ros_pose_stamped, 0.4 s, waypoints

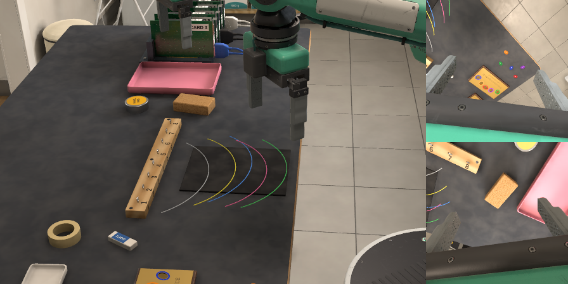R 578 -382 202, 0 0 -100, 0 -100 0, 110. L 660 178 278, 0 0 -100, 0 100 0, 110. Camera 1157 991 795, -37 -78 -51, -89 46 -5
right_pose: {position: {x: 0.5782, y: -0.3823, z: 0.2015}, orientation: {x: -1.000, y: 0.001, z: 0.001, w: 0.001}}
right_gripper: {position: 0.1100}
left_pose: {position: {x: 0.6605, y: 0.1782, z: 0.2784}, orientation: {x: 0.000, y: -1.000, z: 0.000, w: 0.000}}
left_gripper: {position: 0.1100}

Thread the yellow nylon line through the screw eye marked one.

right_pose: {position: {x: 0.5758, y: -0.3863, z: 0.2043}, orientation: {x: -1.000, y: 0.000, z: 0.004, w: 0.024}}
left_pose: {position: {x: 0.6562, y: 0.1635, z: 0.2706}, orientation: {x: 0.026, y: -1.000, z: -0.001, w: 0.001}}
left_gripper: {position: 0.0639}
